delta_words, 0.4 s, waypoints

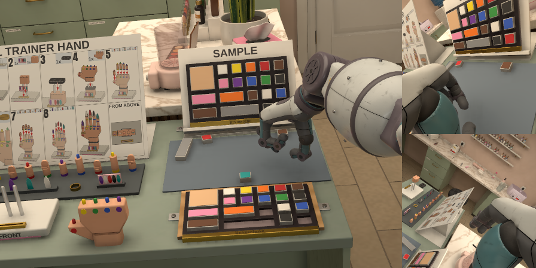R 40 161 1406, 0 100 0, -100 0 -2, 119, tips 21 -14 152, 30 130 154, 6 130 155. L 122 631 1117, -3 100 5, 76 5 -64, 13, tips 24 -34 133, 26 -82 135, 8 -54 93. Camera 628, -4 45 89, 100 10 0

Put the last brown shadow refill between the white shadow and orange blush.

R right 0 tipaway 0 L right 13 away 106 tipnear 1 ccw 25 tipright 1 close 1t500500500i500500500m500500500
